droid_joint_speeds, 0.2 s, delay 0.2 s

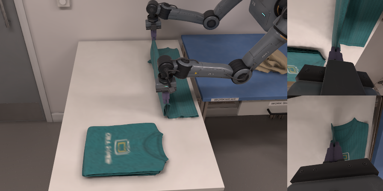R joints 29 6 6 75 5 -109 -103, 566 -341 912, -8 0 -100, -100 1 8, 5. L joints 28 1 4 77 -4 -110 -90, 569 276 912, -8 0 -100, -100 0 8, 4. Torso joints 497. Base. Camera 772 1340 1845, -7 -76 -64, -100 7 2

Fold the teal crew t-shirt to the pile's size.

[0.02, 0.00, 0.00, -0.05, 0.00, 0.00, 0.00, 1.00, 0.03, 0.00, 0.00, -0.06, 0.00, 0.00, 0.00, 1.00, 0.000, 0.000, 0.000, 0.00]
